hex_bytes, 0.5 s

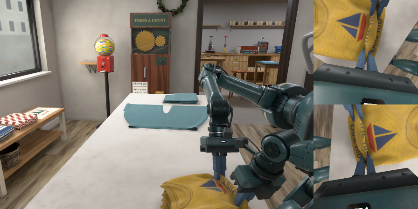R 198 412 642, -1 92 -39, -97 -11 -23, 7. L 225 410 525, -19 92 34, 97 11 23, 7. Base. Camera 1296, 0 27 96, 100 0 0

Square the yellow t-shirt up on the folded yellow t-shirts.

8678426DA7CE80E7E9F688657916D684A80B81AF48800800800
